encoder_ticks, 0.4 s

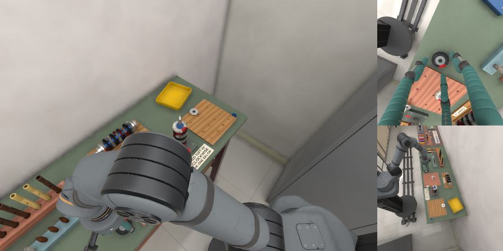R joints -41 12 34 111 -11 41 35, 484 277 33, 0 0 -100, 28 96 0, 67. Torso joints 761. Base. Camera 252 240 726, 37 -47 -80, -77 -64 2
1576,2186,2434,3311,1928,2512,2448,67,761,0,0,2048

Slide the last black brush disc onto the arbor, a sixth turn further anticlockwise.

1576,2188,2446,3315,1935,2492,2452,67,761,0,0,2048
